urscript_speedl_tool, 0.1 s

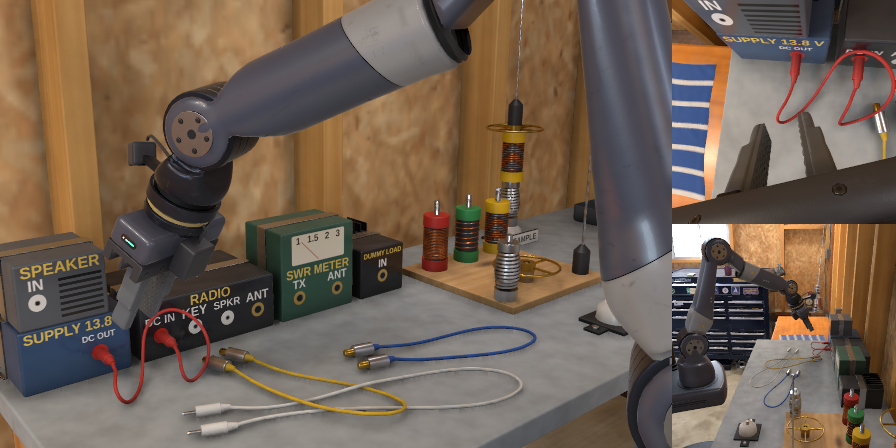R -204 285 721, -42 88 23, 49 1 87, 27. Camera 1256, 0 26 97, 100 0 0

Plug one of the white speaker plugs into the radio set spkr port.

speedl(in_tool([-0.133, -0.007, -0.040, 0.59, 0.01, -1.08]), a=5)
rq_move(193)
